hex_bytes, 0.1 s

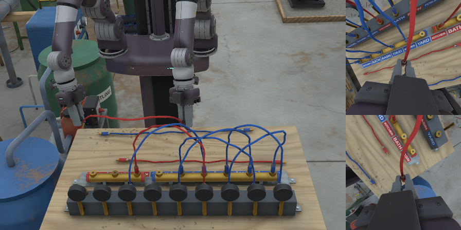R -379 886 1270, 16 97 -20, -44 -12 -89, 13. L -2 885 1229, 2 94 -33, -80 21 57, 13. Base. Camera 1084, -3 57 82, 100 5 0

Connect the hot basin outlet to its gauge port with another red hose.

8038307E87ED84C82CFFF8C08E87F180483F7CAFFF800800800
